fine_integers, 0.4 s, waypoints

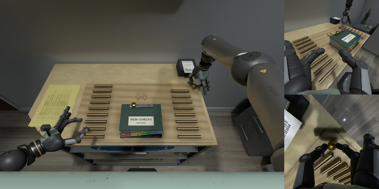R 681 -341 47, 0 0 -100, -67 -74 0, 19, tips 0 -19 144, 23 88 141, 0 18 146, -23 87 140. L 348 263 172, 66 -69 -30, -72 -69 0, 38, tips 0 29 144, 23 -101 130, 0 -27 147, -23 -102 129. Base. Head 0 55. Camera 127 1 724, 57 0 -82, 0 -100 0
68075,-34117,4742,-29268,11328,-19,1937,0,-1923,14440,2303,8768,14067,0,1784,14595,-2303,8736,14037,34805,26257,17201,20343,-8670,14963,3771,0,2877,14444,2303,-10137,13035,0,-2664,14685,-2303,-10247,12931,0,0,0,6,9594

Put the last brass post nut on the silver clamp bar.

65371,-27103,7219,-30808,6453,723,445,0,-869,14055,2303,8118,14386,0,-18,13894,-2303,8036,14437,34795,26275,17198,20349,-8678,14963,3758,0,2905,14437,2303,-10326,12923,0,-2652,14691,-2303,-10205,12961,0,0,-1,8,9594
